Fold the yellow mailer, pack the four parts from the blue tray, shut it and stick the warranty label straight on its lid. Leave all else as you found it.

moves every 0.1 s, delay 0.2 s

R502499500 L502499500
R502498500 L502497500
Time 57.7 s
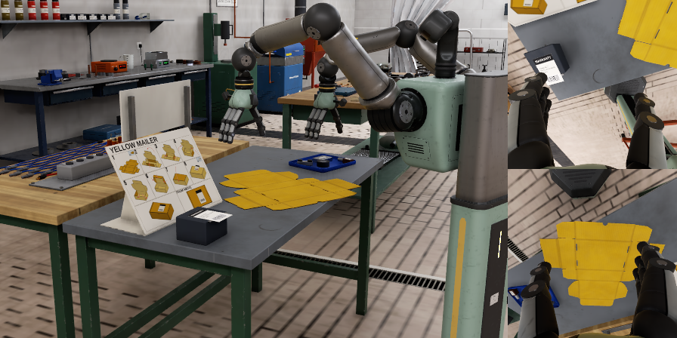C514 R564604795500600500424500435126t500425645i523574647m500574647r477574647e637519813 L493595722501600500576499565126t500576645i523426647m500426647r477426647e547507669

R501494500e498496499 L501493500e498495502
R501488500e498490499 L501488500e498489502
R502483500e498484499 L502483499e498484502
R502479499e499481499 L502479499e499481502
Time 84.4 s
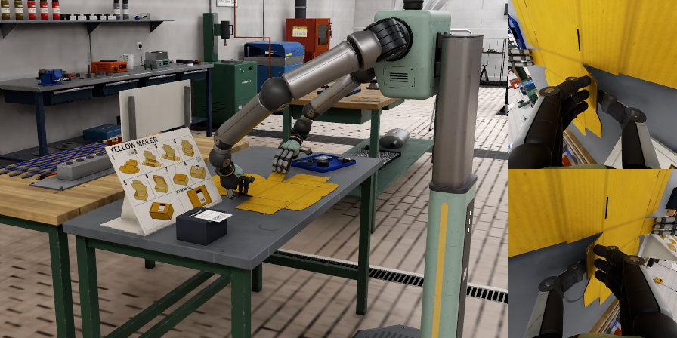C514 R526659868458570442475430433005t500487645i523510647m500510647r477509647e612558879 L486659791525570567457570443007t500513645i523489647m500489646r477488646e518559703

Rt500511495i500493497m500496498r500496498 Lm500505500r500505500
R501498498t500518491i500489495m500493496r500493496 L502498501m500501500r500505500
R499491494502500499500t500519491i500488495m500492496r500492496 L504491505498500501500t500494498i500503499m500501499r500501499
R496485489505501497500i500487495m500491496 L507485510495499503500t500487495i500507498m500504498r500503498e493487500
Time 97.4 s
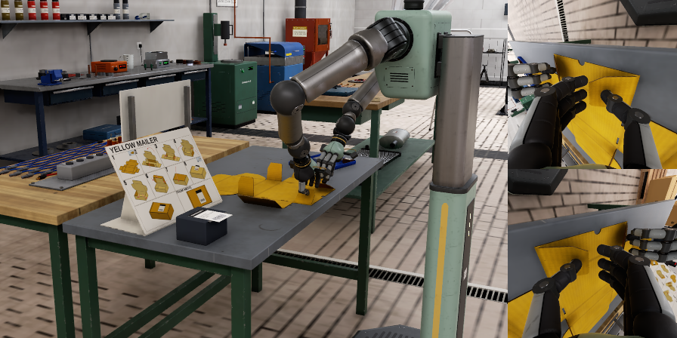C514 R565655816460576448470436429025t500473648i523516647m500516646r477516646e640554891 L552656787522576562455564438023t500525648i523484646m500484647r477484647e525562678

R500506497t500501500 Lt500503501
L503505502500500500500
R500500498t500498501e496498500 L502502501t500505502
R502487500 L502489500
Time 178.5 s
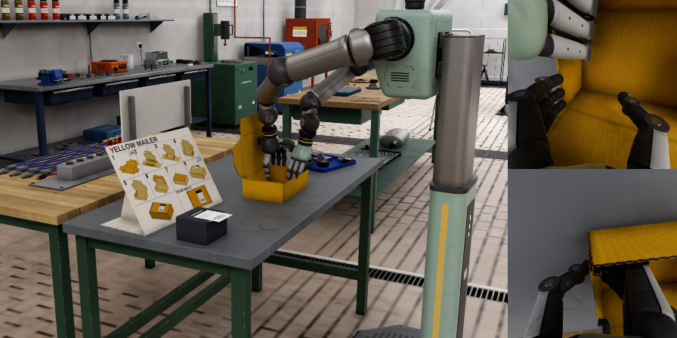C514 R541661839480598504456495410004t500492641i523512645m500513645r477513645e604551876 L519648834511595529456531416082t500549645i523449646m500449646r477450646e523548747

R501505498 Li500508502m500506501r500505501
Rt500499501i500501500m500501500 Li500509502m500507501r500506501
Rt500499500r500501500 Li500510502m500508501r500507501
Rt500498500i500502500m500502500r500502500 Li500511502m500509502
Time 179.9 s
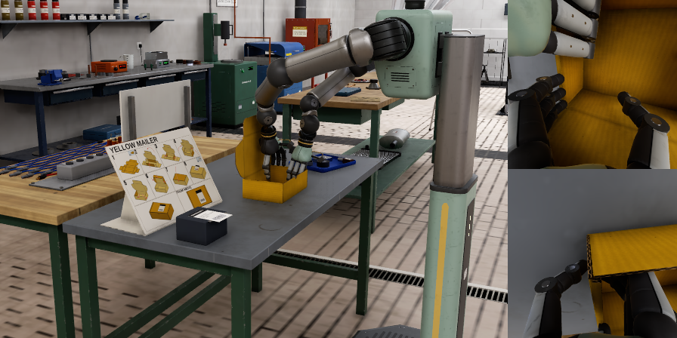C514 R541662838481598503456494411014t500485643i523515645m500517646r477516646e603551876 L519649834512594531456533416081t500549645i523450646m500451647r477452647e522548745

Rt500504500i500496500m500495500r500496500 Li500514501
Rt500505500i500496500m500499500r500495500
Rt500501500i500495500m500501500r500495500
Rt500499500r500501500 Li500514501r500506500
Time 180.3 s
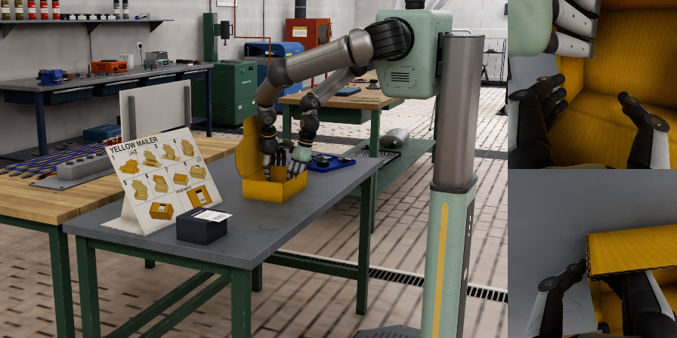C514 R541662838481598503456494411008t500487645i523513647m500512647r477513647e603551876 L520649834512594531456533416080t500549645i523451646m500452647r477453647e522548746

Ri500495500r500501500
Ri500494500
Rt500507497i500496498m500496498r500495498 Li500515501
Rt500520491i500490496m500489496r500488496 Lr500505500
Rt500530482i500484492m500484493r500483492
Rt500531480i500482491m500483493r500482492
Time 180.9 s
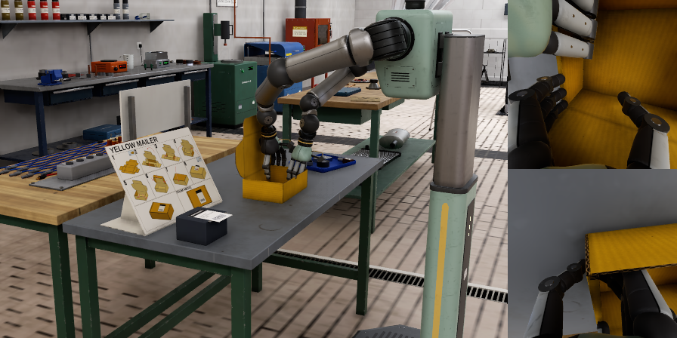C514 R541662838481598503456494411006t500487645i523510647m500512646r477512647e603551876 L520649834512594531456533416079t500549645i523451646m500452647r477453647e523548746

Ri500482491
Rr500482492 Li500515501
hold
Li500516501r500504500
Lm500510501
Rt500523487i500486494m500488495r500486494 L499513494
Rt500508496i500495498m500496498r500495498 L500507496
Rt500499500i500501500m500501500r500501500 L501501498
L501495499r500502500
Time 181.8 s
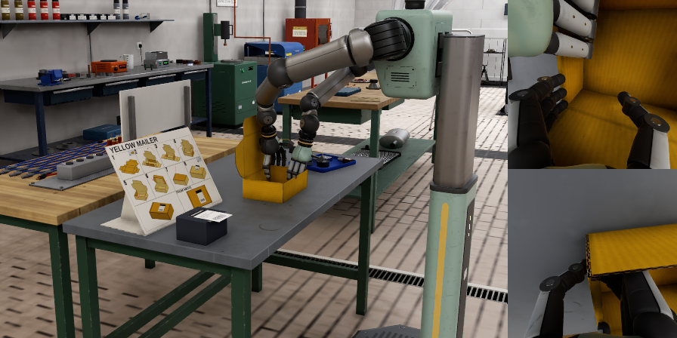C514 R541662838481598503456494411004t500489644i523510646m500511646r477511646e604551876 L520648834512595530456532416079t500549645i523452647m500453647r477454647e523548746

Rt500499500i500501500r500501500 L501491499r500498500
Ri500501500m500501500 L501492499i500510499m500501499r500496500
Rt500497500i500503501m500503500r500503500 Li500493499m500494499
Rt500494500i500507501m500506500r500505500 Li500487499m500492499
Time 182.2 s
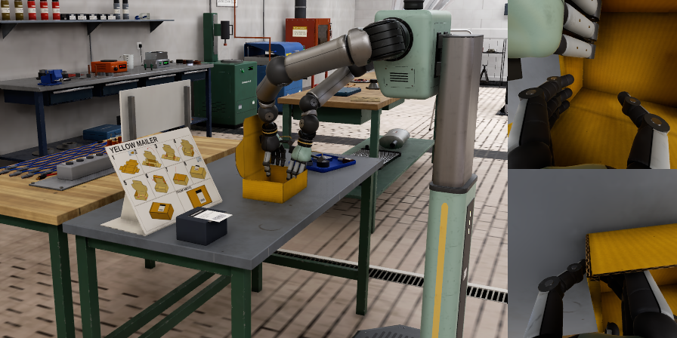C514 R541662838481598503456494410007t500487644i523511646m500512646r477513647e604551876 L520646835509596527456528414071t500549645i523466647m500461647r477455647e522546747

Rt500498501i500502501m500499501r500498500 Lm500493500
Rt500499501m500496501r500495500 Li500493500
Rt500499500i500501500m500496500r500495500
Rt500499500i500502501m500494500r500500499 Li500498500
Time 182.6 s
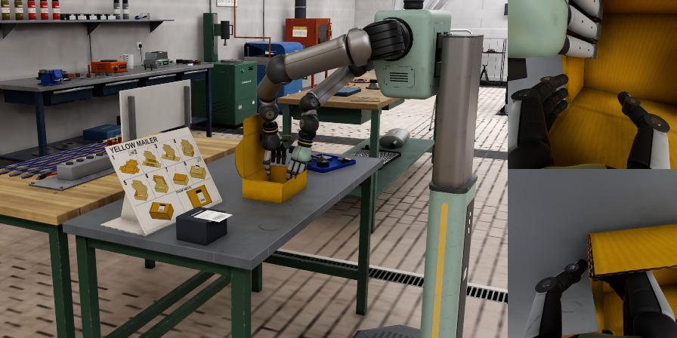C514 R541662838481598503456494411012t500484645i523513646m500514647r477514647e604551876 L520645835509596526456527414079t500549645i523454647m500453647r477453647e523546748

Rm500494500r500501500
Rt500501500i500502501m500499500r500499500
Rt500513495i500496499m500494497r500492498
Rt500525488i500489496m500487493r500485494
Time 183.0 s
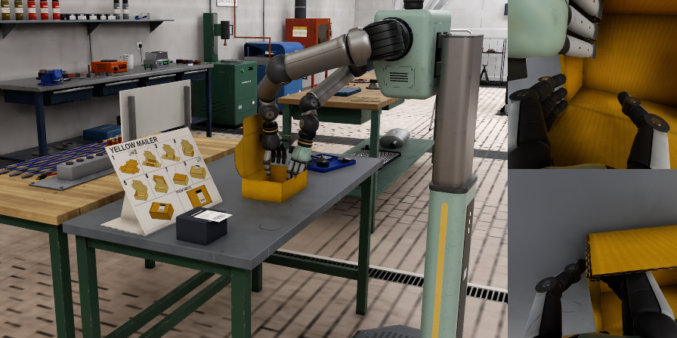C514 R541662838481598503456494410010t500483645i523512646m500511648r477513647e604551876 L520645835509596526456527414079t500549645i523453647m500453647r477453647e523546748

Rt500530482i500485493m500483491r500482492
hold
Rt500528483i500486494m500483492r500483492
hold
hold
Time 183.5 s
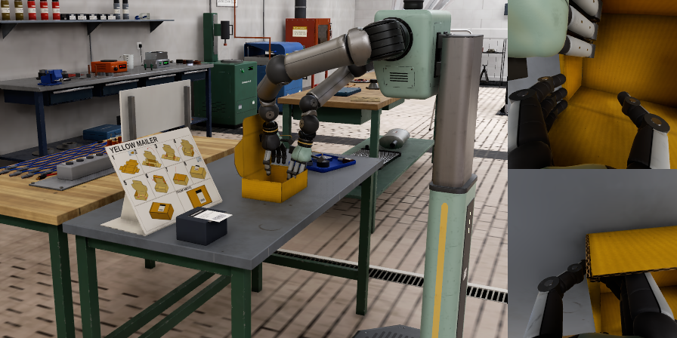C514 R541662838481598503456494411003t500489643i523510645m500509646r477509646e604551876 L520646835509596526456527414079t500549645i523452647m500453647r477453647e523546748

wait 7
R501500499
L502499499
R501500500
hold
hold
L500504501500502500500
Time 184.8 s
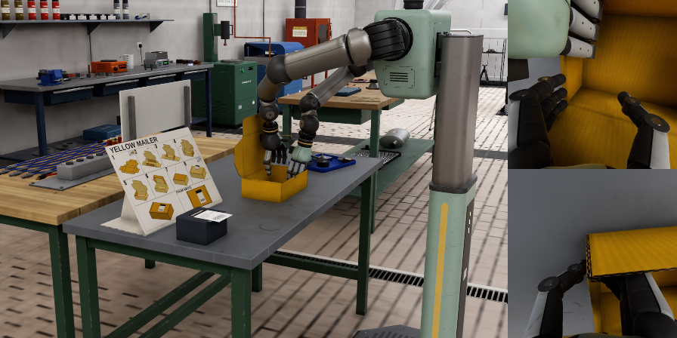C514 R541662838481598503456494411003t500489643i523510645m500509646r477509646e604551876 L520646835509596526456527414079t500549645i523452647m500453647r477453647e523546748

L500510502500503500500
L500511500
L499510497500501500500
L498514495
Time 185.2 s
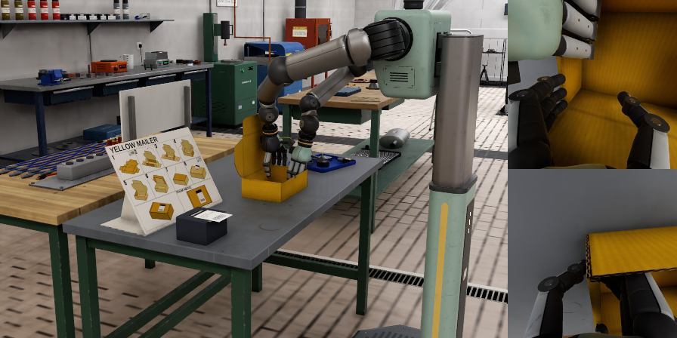C514 R541662839481598503456494411003t500489643i523510645m500509646r477509646e604551876 L520648836510596526454528416079t500549645i523452646m500452647r477453647e524547749

L498517494i500503501
L498520493i500505501
L498522493m500506501r500504501
L499522494i500510502m500508501r500506501
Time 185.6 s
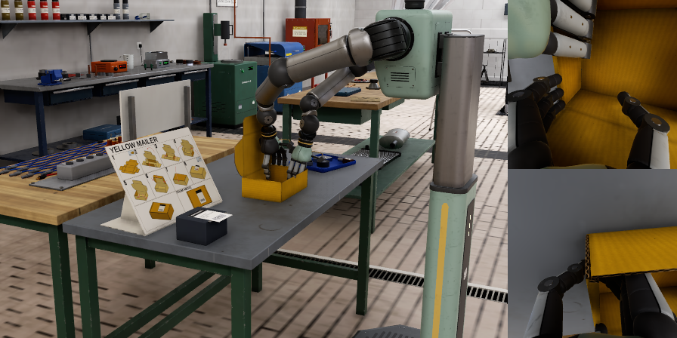C514 R541662839481598503456494411003t500488643i523510645m500509646r477509646e604551876 L519649835512595529453532417084t500549645i523446645m500447646r477448646e524548748

Li500513502m500511501r500509501
Li500515503m500513502r500510502
Li500516503m500514502r500511502
Rt500523488i500489496m500486494r500486494 Li500518502m500515502r500512502
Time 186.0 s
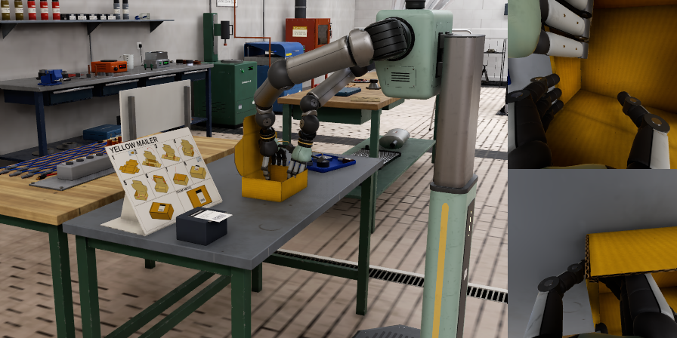C514 R541662839481598503456494411003t500488643i523510645m500509646r477509646e604551876 L519650835514594532453535419086t500549645i523444645m500445645r477446645e523550746

Rt500509496i500496499m500495498r500495498 Li500519502m500516502r500513502
Rt500499500i500501500m500501500r500501500 Li500520502m500517501r500514502
L499520494491498505500i500520502m500517501
Ri500501500m500501500r500501500 Li500521501m500517501r500514501
Rt500500499i500501500 L499521493i500521501m500517501
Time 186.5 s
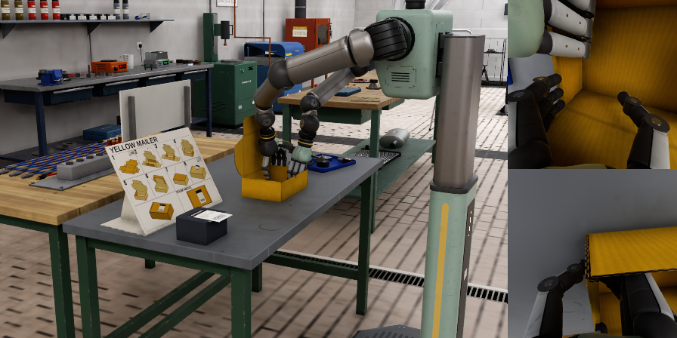C514 R541662838481598503456494411006t500487644i523510645m500511647r477510646e604551876 L519650835514593533453536419083t500549645i523447646m500448646r477450646e523550746

Rt500498500i500503500m500502500r500502500 Li500521501m500518501r500513501
Rt500494500i500507500m500507499r500507499 Li500521501r500513501
Rt500492501i500509501m500507500r500507500 Li500521501m500517500
Rt500494501i500510502m500506500 Li500521501m500517500
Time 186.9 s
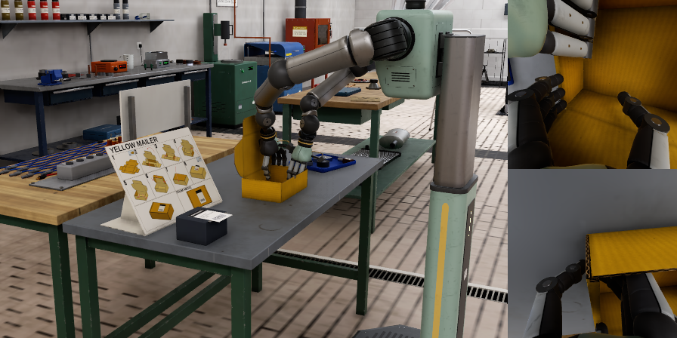C514 R541662838481598503456494411009t500485644i523512645m500512647r477512646e604551876 L520649836514593533453536419081t500549645i523450646m500451647r477452647e523550746

Rt500498501i500509502 Li500521500
Ri500509502
Lr500510500
Ri500508502
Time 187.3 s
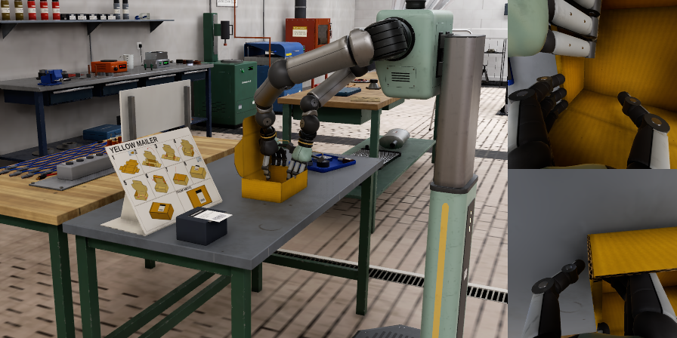C514 R541662839481598503456494411022t500479645i523518645m500519646r477518646e604551876 L520649836515593533453536419079t500549645i523452646m500452647r477454647e523550746

Lr500509500
Rt500499500i500506502r500501500 Li500520500
Lr500508501
Ri500506502
Ri500505503 Lr500507501
Li500521501
hold
Rt500498500i500507502m500502500r500502500 Lm500514500r500506500
Rt500495500i500512501m500505500r500505500 L498517491
Ri500513501m500505500 L498511492r500506500
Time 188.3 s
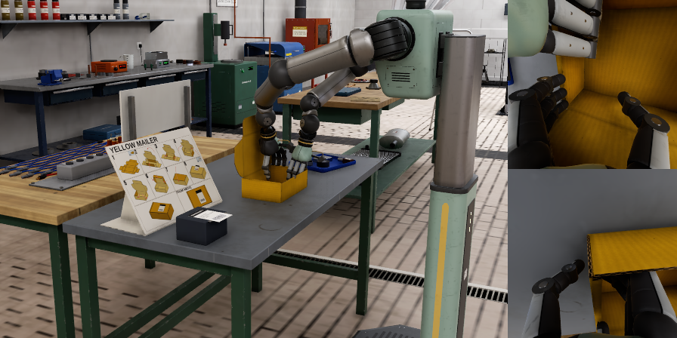C514 R541662839481598503456494411022t500479645i523520647m500519646r477519646e604551876 L520649836514593533454536419079t500549645i523452646m500453647r477454647e523550746

Ri500513501 L499505494i500522500
Ri500512502 L500500495r500504500
L500493495r500498500
L499485493i500518499m500494500r500495500
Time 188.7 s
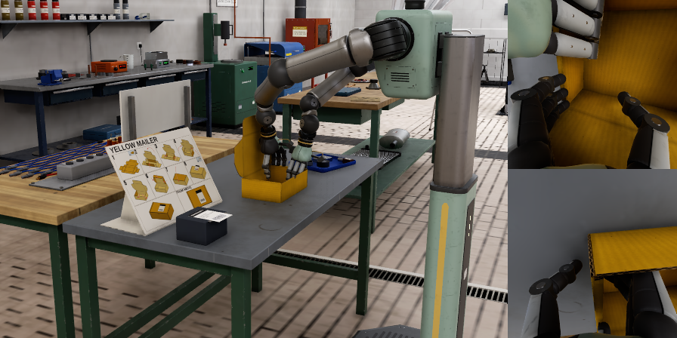C514 R541662839481598503456494411032t500474645i523526646m500524646r477524646e604551876 L520648836513595529454532417072t500549645i523454648m500460647r477458647e523548747

Ri500506502 L494476486i500497500m500488500r500494500e489481490
L488473474i500485500m500488500
Ri500505501 L484472467i500483500
Ri500504501 L484474467i500488499
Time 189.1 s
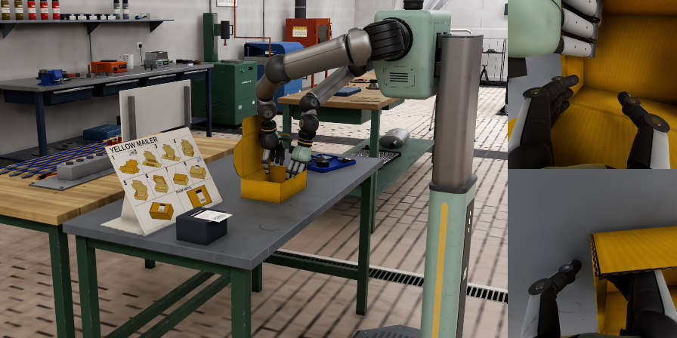C514 R541662839481598503456494410032t500474645i523529647m500524646r477524646e604551876 L517641831510596526453528416075t500549645i523468647m500457647r477454647e518541741

Ri500502501 L489483478
L496493492
Ri500501501
Ri500500501
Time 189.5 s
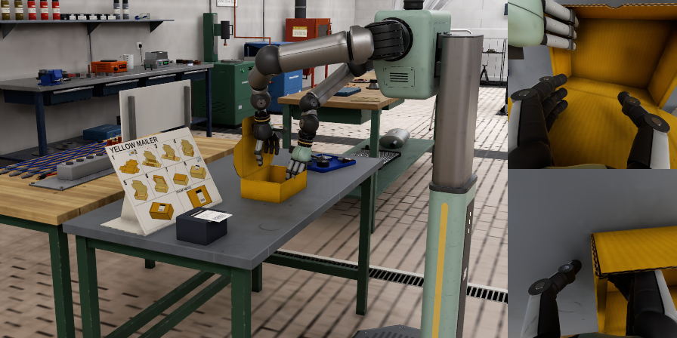C514 R541662838481598503456494410032t500474645i523530647m500524646r477524646e604551876 L512632820509596526453527416079t500549645i523453647m500453647r477453647e514537732

Ri500499500
Ri500498500
R500493499i500497500 L500497491501500500500t500496500i500503500m500503500r500503500
R499475499500500499500i500496500e495486502 L500490474502500501500t500495500i500502500m500502500r500501500
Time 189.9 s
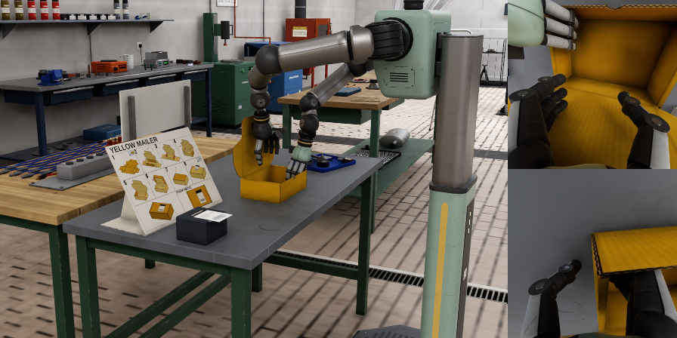C514 R541662838481598503456494411032t500474645i523530648m500524646r477524646e604551876 L512632820510596526453527416079t500549645i523453646m500453647r477453647e514537732

R496459499500501498500e494476505 L499485461503500502500t500486499i500506500m500506500r500506500
R496453498500501498500i500497499e494476504 L499483456504500501500t500499500i500502500m500502500r500502500
R498457500499501498500t500497500i500501499m500504500r500504500e498477506 L499483456504500501500t500498500i500505500m500504500r500505500
R501462508499501498500t500493500i500505499m500507500r500507500 L499483457504501502500t500497500i500505500m500505500r500505500
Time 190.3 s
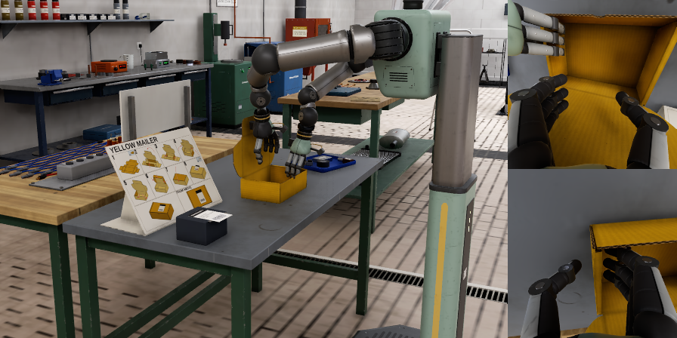C514 R540652838482598503455494411032t500474645i523526647m500524646r477524646e603545878 L511629811508596528453528416071t500544645i523455646m500456647r477455647e511535720

R507473519499501497500t500490500i500509500m500510500r500510500 L500484459503501501500t500493500i500508500m500508500r500508500
R514484532499501497500t500488500i500511500m500511500r500511500 L499484459503500501500t500495500i500510500m500510500r500509500
R519493541500501497500t500488500i500512500m500512500r500512500 L499484459503500502500t500494500i500506500m500511500r500511500
R522497546500501498500t500487500i500512500m500512500r500512500 L499483458503500502500t500495500i500505500m500505500r500505500e511488454
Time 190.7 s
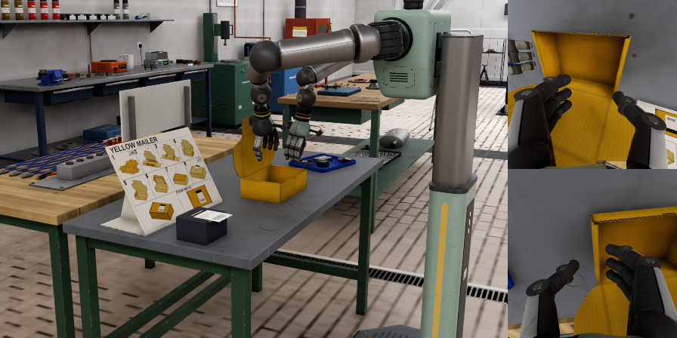C514 R541636843486599501454495412047t500467645i523531647m500532647r477532646e608535884 L510621790506594534452533419059t500539645i523462646m500463647r477462647e511531691

R523498546500500498500t500489500i500511500m500510500r500510500 L500483459503500501500t500493500i500506500m500505500r500506500
R523499547500500498500i500507500e529493514 L500484458503501501500t500491500i500509500m500506500r500506500
R523499548500501498500e525492511 L499487465503501501500t500493500i500505500
R522499548500501498500e523494509 L500493482i500505500m500506500r500506500
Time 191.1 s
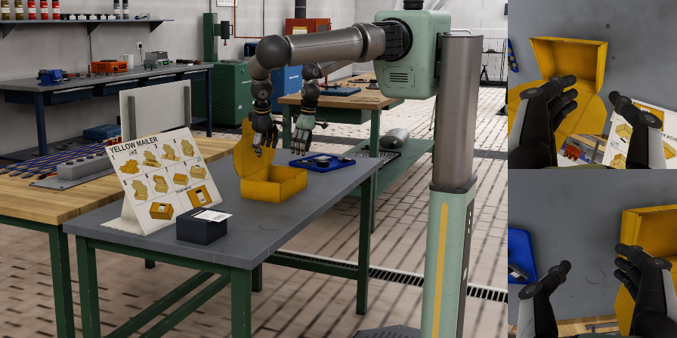C514 R551634863489599501453496412073t500454645i523545647m500545647r477545647e621532891 L509614772504592539451535420045t500533645i523470647m500471647r477470647e518527670

R522500547500500497500e520496507 Lt500495500i500504500
R523500550500500497500e519496506 Lt500492498i500504499m500504499r500505499
R522499548500501498500e517496505 Lt500499500i500501500m500501500r500501500
R523498547500501498500e516495504 Lt500498500i500501500m500502500r500502500
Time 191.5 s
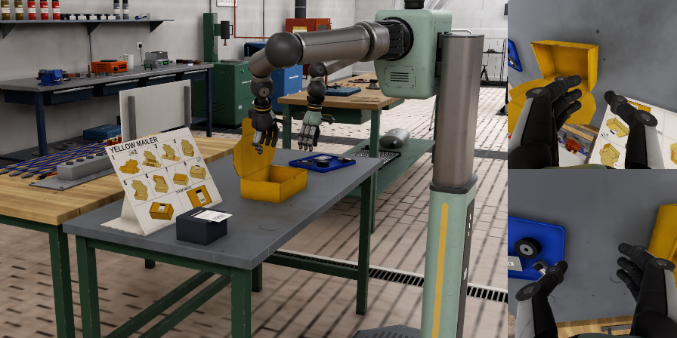C514 R560634884493600501452497412077t500452645i523547647m500547647r477546647e632530895 L509611765503591541450537422032t500526645i523476646m500477647r477477647e520526665

R523499546500500498500e511498503 Lt500501501m500499500r500499500
R522500544500500498500e506499502
R520505540500501498500 Lm500499500
R515513532500501498500
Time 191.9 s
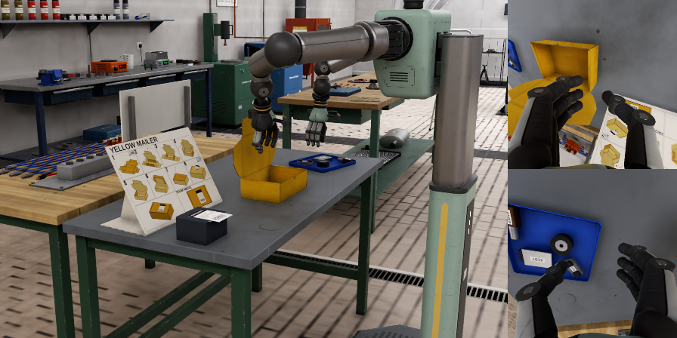C514 R570634905496600500451498413077t500452645i523547647m500547647r477546647e638528897 L509611766503591541450537421029t500524645i523477646m500478647r477478647e520526665

R510524520500500498500
R505534509500500498500
R503532501
R501517499
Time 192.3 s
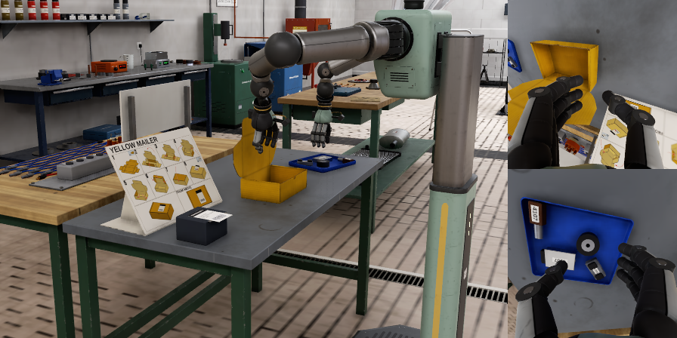C514 R575642917499600499451499413077t500452645i523547647m500547647r477546647e635533895 L509611766503591540450537421030t500525645i523478646m500477647r477477647e520526665

hold
hold
hold
hold
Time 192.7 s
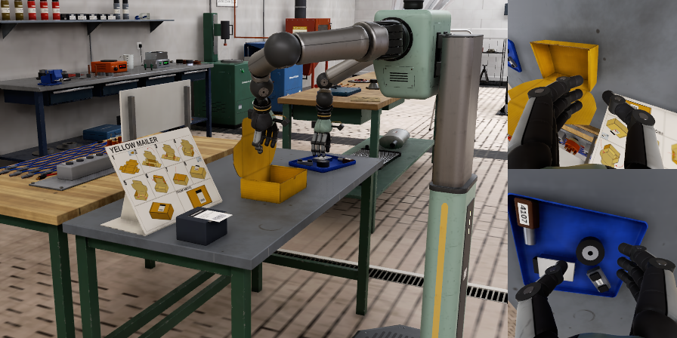C514 R576649918500600499451499413077t500452645i523547647m500547647r477546647e634535895 L509611766503591541450537421030t500525645i523478646m500477647r477477647e520526665

hold
L500500500
hold
hold
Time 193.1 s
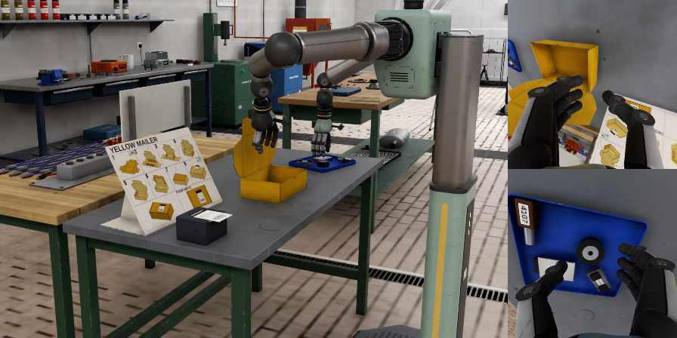C514 R576649918500600499451499413077t500452645i523547647m500547647r477546647e634535895 L509611766503591541450537421030t500525645i523478646m500477647r477477647e520526665

R501515500
R501530501
R502532501
R501524500
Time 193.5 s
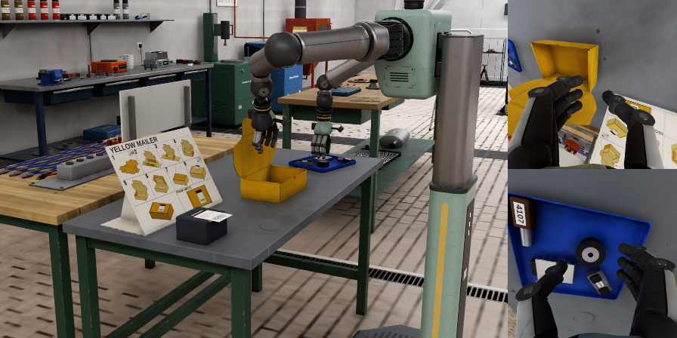C514 R576655918500600499450499413077t500452645i523547647m500547647r477546647e631539893 L509611766503591541450537421030t500525645i523478646m500477647r477477647e520526665

R501513499
hold
hold
Rt500502500i500498500m500498500r500498500
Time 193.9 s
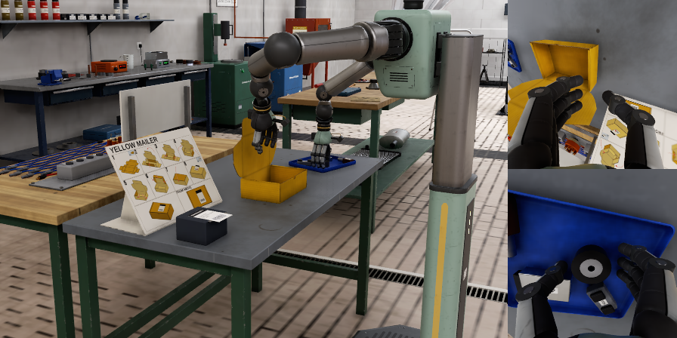C514 R575662918500600499451499413077t500452645i523547647m500547647r477546646e629544891 L509612766504591540450537421030t500525645i523478646m500477647r477477647e520526665

Rt500506500i500495500m500495500r500495500
Rt500505500
Ri500495500m500495500r500495500
Rt500504500i500495500m500495500r500495500
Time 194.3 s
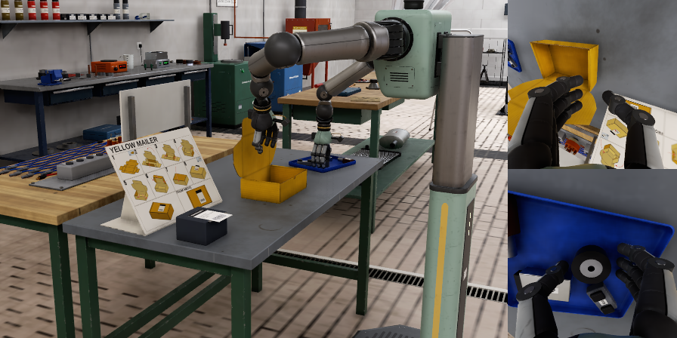C514 R576662918500600500451499413070t500455645i523543647m500543647r477543646e629544891 L509612766503591541450537421030t500525645i523478646m500477647r477477647e520526665

Rt500504500i500495500m500495500r500495500
Rt500504500i500495500m500495500r500495500
Rt500505500i500495500m500495500r500495500
Rt500505500i500495500m500495500r500495500
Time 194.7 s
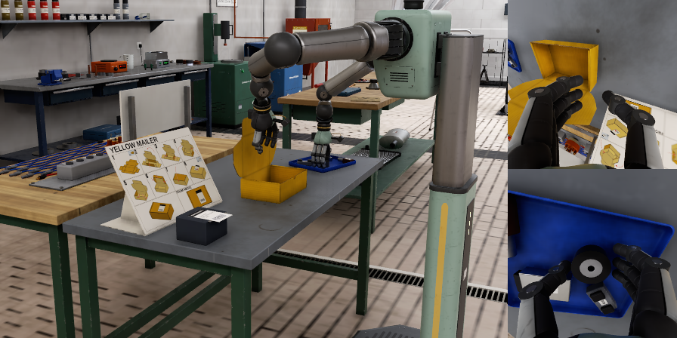C514 R576662918500600500451499413062t500458645i523539647m500538647r477538647e629544892 L509612766503591541450537421030t500525645i523478646m500477647r477477647e520526665

Rt500505500i500495500m500495500r500495500
Rt500500499i500495500m500495500r500495500
Rt500499500i500495500m500500499r500495500
Ri500495500r500495500
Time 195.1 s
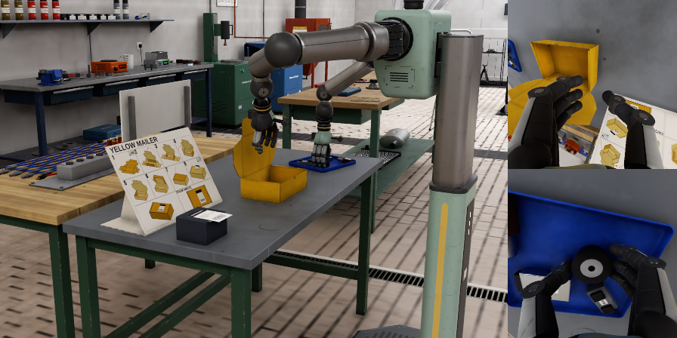C514 R576662918500600500451499413054t500462645i523532647m500534647r477532647e629544892 L509612766503591541450537421030t500525645i523478646m500477647r477477647e520526665

Ri500495500r500495500
Ri500495500r500495500
Ri500495500m500500501r500495500
Ri500495500r500495500
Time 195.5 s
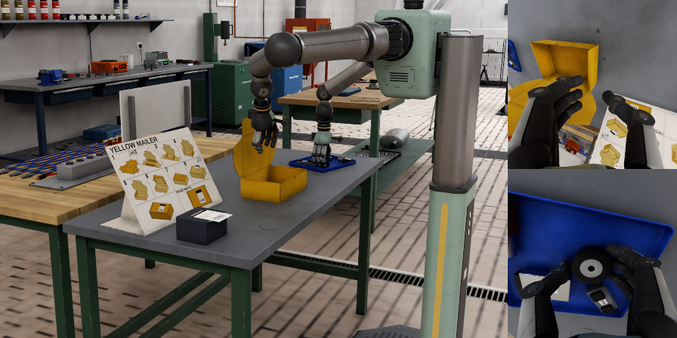C514 R576662918500600500451499413056t500461645i523527647m500534646r477527647e629544892 L509612766503591541450537421030t500525645i523478646m500477647r477477647e520526665

Ri500495500r500500499
Ri500495500r500501500
Rt500503500i500499500m500498500r500498500
Rt500509499i500497499m500496499r500495499
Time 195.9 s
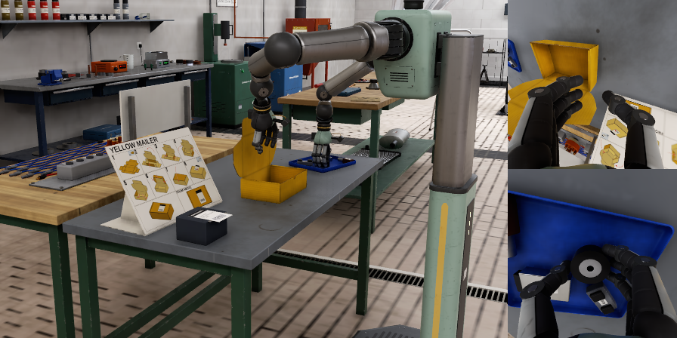C514 R575662918500600500451499413057t500460645i523523647m500535647r477525647e629544891 L509612766503591541450537421030t500525645i523478646m500477647r477477647e520526665

Rt500514498i500495498m500494499r500492499
Rt500514497i500493498m500494499r500493498
Rt500514497i500492497m500493499r500492498
Ri500491498r500492498
hold
R501500499i500492498
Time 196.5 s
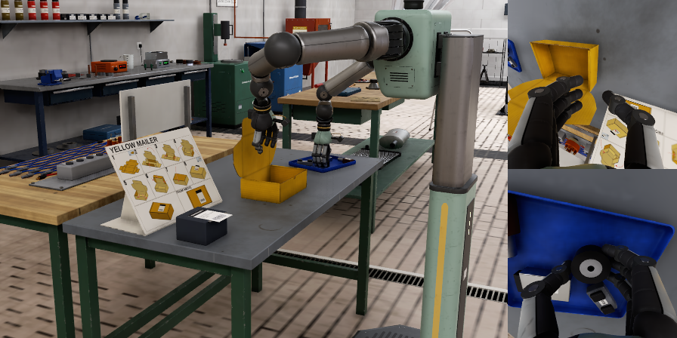C514 R576662918500600499451499413052t500463645i523522647m500532646r477523647e629544892 L509612766503591541450537421030t500525645i523478646m500477647r477477647e520526665

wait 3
R501498499
R501488499500499499500
R500476500500496500500
R500461500500490500500e509473507
R501451499500484500500e509468509
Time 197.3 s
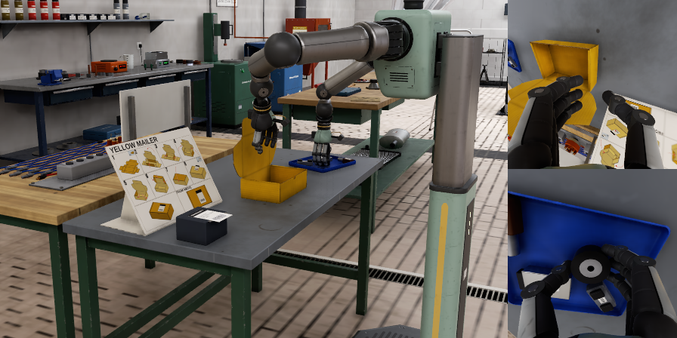C514 R575658918500600499453499412052t500462645i523522647m500532646r477523647e630541893 L509612766504591540450537421030t500525645i523478646m500477647r477477647e520526665

R498454494500482500500
R496462489500481500500
R493472482500482500500
R490480477500482500500
